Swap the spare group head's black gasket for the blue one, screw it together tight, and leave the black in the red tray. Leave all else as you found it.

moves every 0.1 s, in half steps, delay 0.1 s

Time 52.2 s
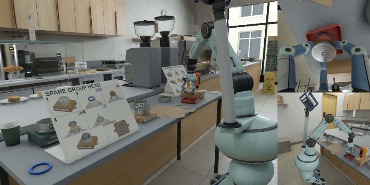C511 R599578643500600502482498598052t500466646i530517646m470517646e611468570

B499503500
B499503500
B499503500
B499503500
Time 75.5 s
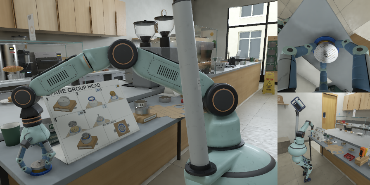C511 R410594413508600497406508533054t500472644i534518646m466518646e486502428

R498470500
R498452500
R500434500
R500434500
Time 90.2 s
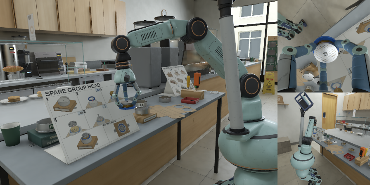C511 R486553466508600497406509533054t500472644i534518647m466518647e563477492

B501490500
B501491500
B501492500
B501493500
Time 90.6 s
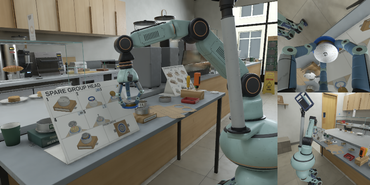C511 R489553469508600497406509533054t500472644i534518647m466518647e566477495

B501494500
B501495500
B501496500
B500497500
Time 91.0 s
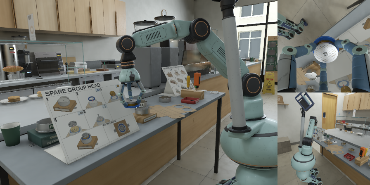C511 R491553471508600497406509533054t500472644i534518647m466518647e568477497

hold
hold
B500499500
B501498500
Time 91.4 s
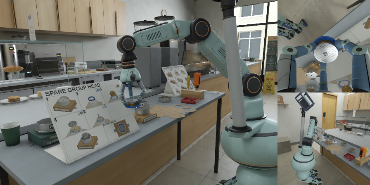C511 R491553472508600497406509533054t500472644i534518647m466518647e568477498

B501497500
B500496500
B500494500
B501493500
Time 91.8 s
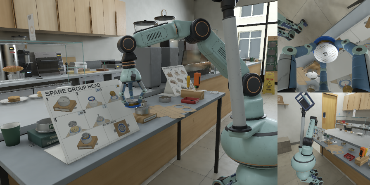C511 R492553473508600497406509533054t500472644i534518647m466518647e569477499

B501493500
B501492500
B501491500
B501490500
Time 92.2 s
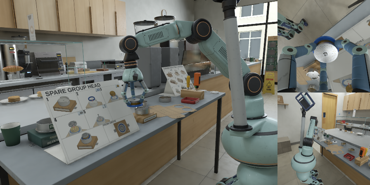C511 R494553475508600497406509533054t500472644i534518647m466518647e571477501

B502490500
B502490500
B501490500
B501490500
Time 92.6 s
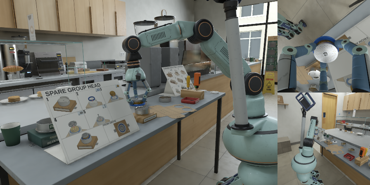C511 R497553479508600497406509533054t500472644i534518647m466518647e574477504

B501490500
B501490500
B501490500
B502491500
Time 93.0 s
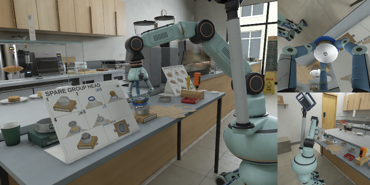C511 R500553482508600497406509533054t500472644i534518647m466518647e577477508

B502492500
B501492500
B500493500
B500494500
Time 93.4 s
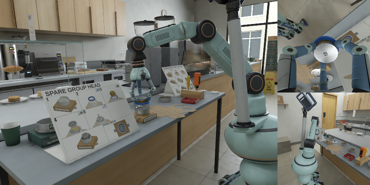C511 R502553485508600497406509533054t500472644i534518647m466518647e579477511

B501496500
B501497500
B500498500
hold
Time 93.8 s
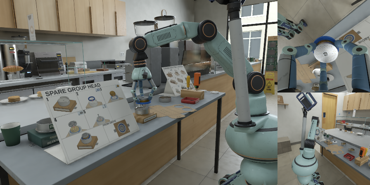C511 R504553486508600497406509533054t500472644i534518647m466518647e581477512

B500497500
B501494500
B501493500
B501495500
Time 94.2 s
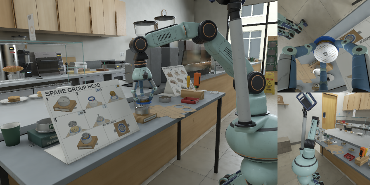C511 R505553487508600497406509533054t500472644i534518647m466518647e582477513

hold
hold
hold
hold
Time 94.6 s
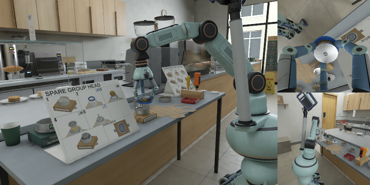C511 R506553488508600497406509533054t500472644i534518647m466518647e583477514

hold
hold
hold
R508506527500506500500
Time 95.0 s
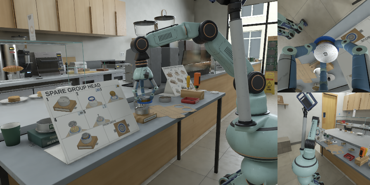C511 R506553488508600497406509533054t500472644i534518647m466518647e583477514

R515516554500512500500
R520520577500516500500
R521524587500518500500
R520526591500520500500
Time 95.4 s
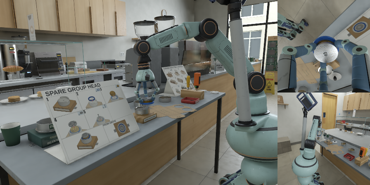C511 R509557501508600496410509542054t500472644i534518647m466518647e585474519

R516524591500522500500
R510524592502520500500
R506524594502516500500
R495522594500512500500
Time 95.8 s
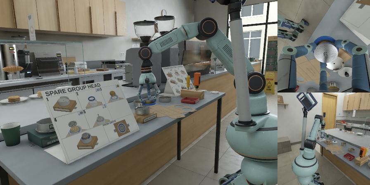C511 R512564521507600495417509555054t500472644i534518647m466518647e588472528

R486518593500508500500
R474516589502508500500
R465516584502510502500
R467520568
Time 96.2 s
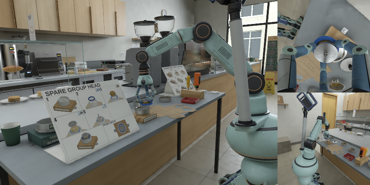C511 R508568541507600494421509561054t500472644i534518647m466518647e586476536

R478520547502504500500
R489512523
R497502506
hold
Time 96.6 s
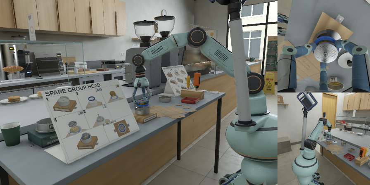C511 R504572550507600494423509563054t500472644i534518647m466518647e580482541

hold
hold
R496506497500500502500
R495516493499500504500
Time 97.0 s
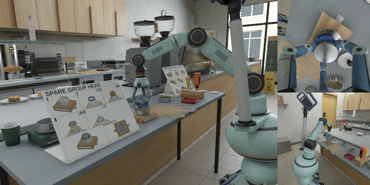C511 R504573550507600495423508563054t500472644i534518647m466518647e581482541

R497518496
R498514498502500502500
R500512500
R500508500
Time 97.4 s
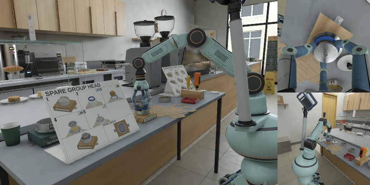C511 R503577549505600495423507563054t500472644i534518647m466518647e580483541

R500508500
R500508500
hold
hold
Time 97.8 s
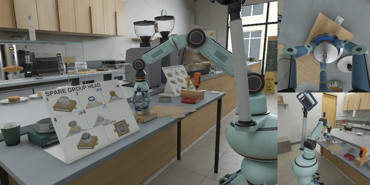C511 R503579549505600495423506563054t500472644i534518647m466518647e579483541

R500496500
hold
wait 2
R500502500t500515494i471485487m530485487
R500504500t500505498i481491494m519491494
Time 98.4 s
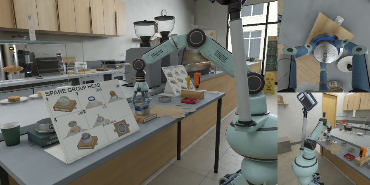C511 R503579549505600495423507563054t500472644i534518647m466518647e579483541

R500504500t500491501i497500499m503500499
Rt500484502i505504500m495504500
Rt500483502i506505500m495506500
R502504498t500489501i506506500m494507500
